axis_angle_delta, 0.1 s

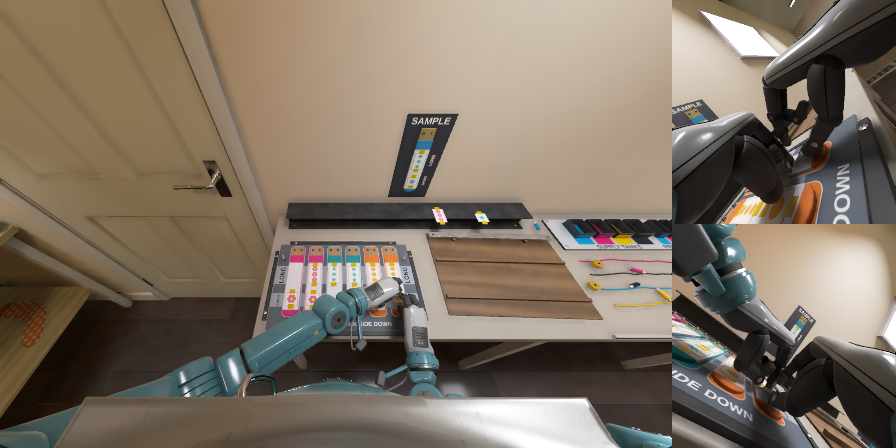R 336 -175 34, 77 0 -64, 64 -12 76, 7, tips 15 30 124, 15 61 126, 7 44 71. L 370 -169 17, 30 -52 -80, -40 69 -61, 0, tips 21 -44 80, 17 -51 125, 6 -43 75. Base. Head 0 50. Camera 111 0 628, 64 0 -77, 0 -100 0

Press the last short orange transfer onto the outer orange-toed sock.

right position: -0.6 0.0 0.1; rotation: 0.28 0.82 0.50 0.2; gripper: 0.8; thumb: 0.0 0.0 0.0; index: -0.1 0.1 0.0; middle: 0.0 0.0 0.2
left position: 0.0 0.3 -0.9; rotation: 0.93 0.36 0.02 1.1; thumb: 0.0 0.0 0.0; index: 0.1 0.5 -0.2; middle: 0.0 0.0 0.0
base: 0.0 0.0 0.0
head: -0.1 -0.1
